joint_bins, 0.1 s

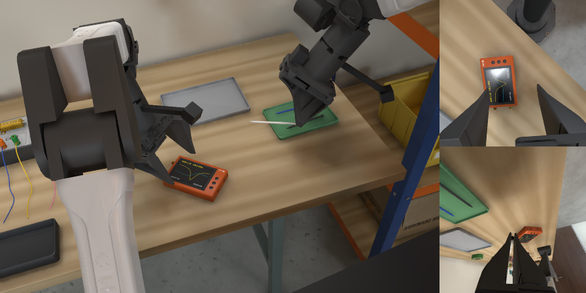R joints 21 27 98 32 61 -31, 439 -90 95, 14 58 -80, -85 48 19, 5. L joints 12 51 62 76 78 53, 450 149 83, -19 -17 -97, -67 74 0, 75. Camera -41 220 621, 67 -20 -72, -37 -92 -9

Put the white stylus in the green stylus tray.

119 139 108 145 127 103 0 122 120 134 131 129 122 255
